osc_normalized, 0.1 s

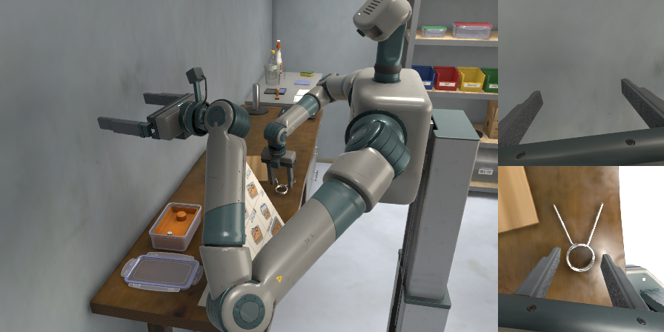R 379 -436 41, -6 -29 -96, -98 20 0, 66. L 604 305 593, 95 -31 -8, -30 -95 9, 128. Base. Camera 142 1137 907, 21 -87 -44, -97 -22 -2

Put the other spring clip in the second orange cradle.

[0.000, 0.003, -0.036, 0.000, 0.000, 0.000, -0.03, 0.000, 0.000, 0.000, 0.000, 0.000, 0.000, -1.00, 0.000, 0.000, 0.000]
